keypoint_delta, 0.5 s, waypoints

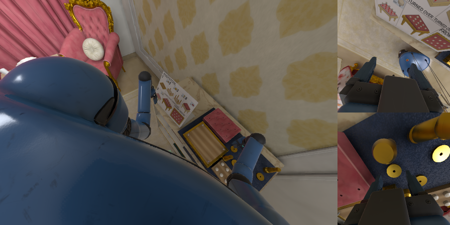R 519 877 181, 0 100 -1, 39 -1 -92, 66. L -144 715 515, 0 100 0, 82 0 -57, 94. Base. Camera 945, 0 87 48, 100 0 0

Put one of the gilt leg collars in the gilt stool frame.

R499542499500500499501500499 L499500500501500500501500500 B500500500
